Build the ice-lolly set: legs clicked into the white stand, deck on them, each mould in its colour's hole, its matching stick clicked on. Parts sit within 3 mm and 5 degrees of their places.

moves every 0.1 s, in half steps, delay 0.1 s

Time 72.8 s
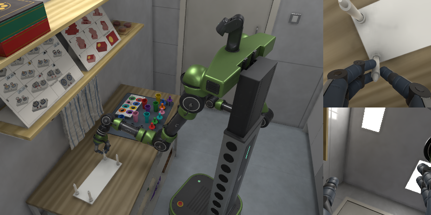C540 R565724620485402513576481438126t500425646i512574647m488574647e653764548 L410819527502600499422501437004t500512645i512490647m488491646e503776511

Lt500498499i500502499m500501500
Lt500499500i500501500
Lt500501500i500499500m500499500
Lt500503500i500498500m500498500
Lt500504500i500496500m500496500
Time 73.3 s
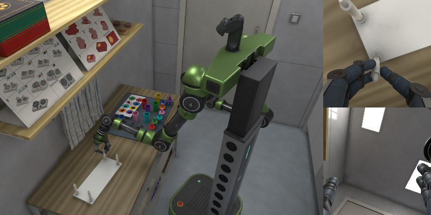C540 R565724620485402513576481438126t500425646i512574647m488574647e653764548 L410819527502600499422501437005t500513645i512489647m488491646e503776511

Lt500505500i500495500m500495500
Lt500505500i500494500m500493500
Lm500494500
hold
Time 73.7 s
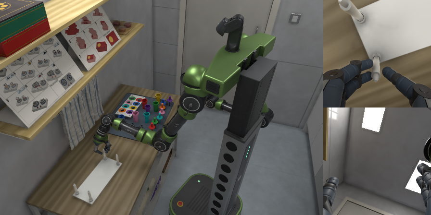C540 R565724620485402513576481438126t500425646i512574647m488574647e653764548 L410819527502600499422501437017t500518645i512483647m488484646e503776511

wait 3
L502496499
L502486499499498503500
L504474499496498508500
L504462500493500511500
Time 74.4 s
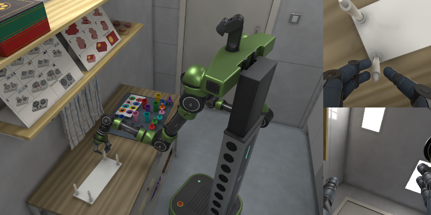C540 R565724620485402513576481438126t500425646i512574647m488574647e653764548 L410818527502600499423500437020t500519645i512482647m488482647e503776511

L510458503491500516500
L514458510487500518500
L522462513486500520500
L525472516487500518500
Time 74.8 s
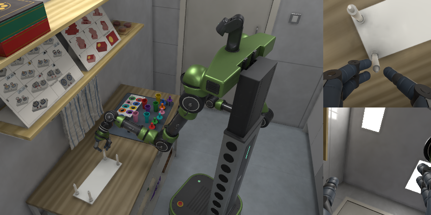C540 R565724620485402513576481438126t500425646i512574647m488574647e653764548 L411811528492599493423489437020t500519645i512482647m488482647e508778512

L525480516490500514500
L519494512495500508500
L511504507
L507514502
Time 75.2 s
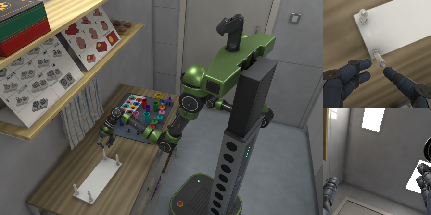C540 R565724620485402513576481438126t500425646i512574647m488574647e653764548 L414808530484598487424480438020t500519645i512482647m488482647e512779512

L504522500
L504528499
L506532498
L509540496
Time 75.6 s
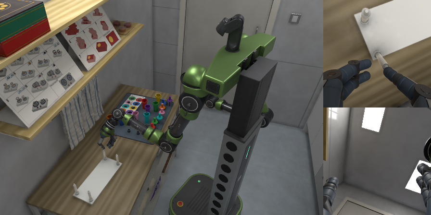C540 R565724620485402513576481438126t500425646i512574647m488574647e653764548 L415811531484598487425479438020t500519645i512482647m488482647e513779512

L510548498
L507550497500500496500
Lt500498502
hold
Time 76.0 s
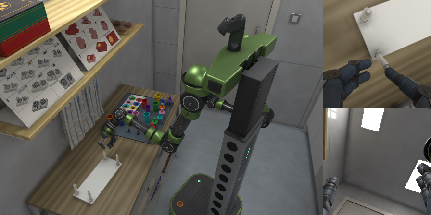C540 R566724620486402513576481438126t500425646i512574647m488574647e653764548 L415812531480597486425476438022t500521644i512482647m488482647e514780511

hold
L500520496t500496503
L495494498t500496503
L494472502504504488500t500495502
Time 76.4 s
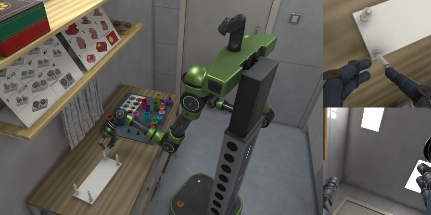C540 R566724620486402513576481438126t500425646i512574647m488574647e654764549 L416812531479597485426475438022t500522645i512482647m488482647e514780511

L495452510502508489500
L500436530500518489500
L506434549498528490500t500502499i500498500m500498500
L507446566496538489500t500507499i500495500m500495500
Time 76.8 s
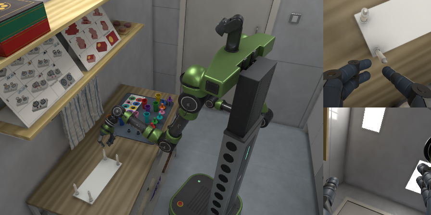C540 R564724620485402513576481438126t500425646i512574647m488574647e653764548 L415804534485598487420480443018t500517647i512482647m488482647e510779514

L506460573496542489500
L505474575495544487500t500505499
L505482575497544486500
L507488574497544486500
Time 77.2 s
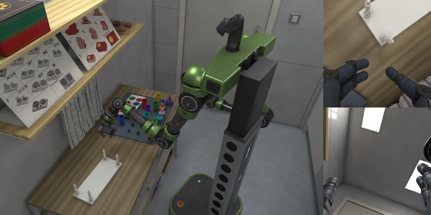C540 R565724620485402513576481438126t500425646i512574647m488574647e654764548 L416798544488599487409484462028t500523646i512478647m488478647e507777517

L507490574500542487500
L508490574500542487500
L507490574500544489500
L507492574500544487500
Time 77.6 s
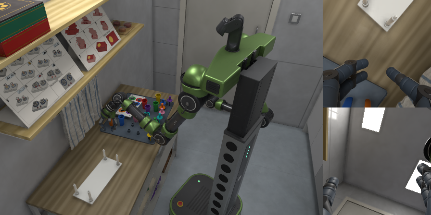C540 R565724620485402513576481438126t500425646i512574647m488574647e654764548 L416796557493599488401492486029t500524645i512477647m488477647e504774522

L505492575500544489500
L507492574500544489500
L506490573502542489500
L505492560503536490500
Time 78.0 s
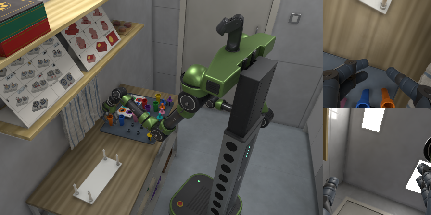C540 R565724620485402513576481438126t500425646i512574647m488574647e654764548 L417795572498599488401499516030t500524645i512477647m488477647e500771528

L505492547502528493500
L504496526500516496500
hold
hold
